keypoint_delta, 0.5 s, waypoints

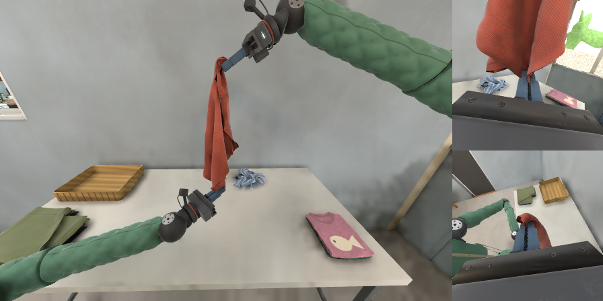R 0 -32 495, -82 58 -1, 0 0 100, 3. L -19 391 467, 73 -18 66, 67 0 -74, 3. Base. Head 0 25. Camera 1458, 0 43 90, 100 0 0

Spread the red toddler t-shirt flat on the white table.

R527504491502504505502504496 L464478510512525488508525497 B500500500
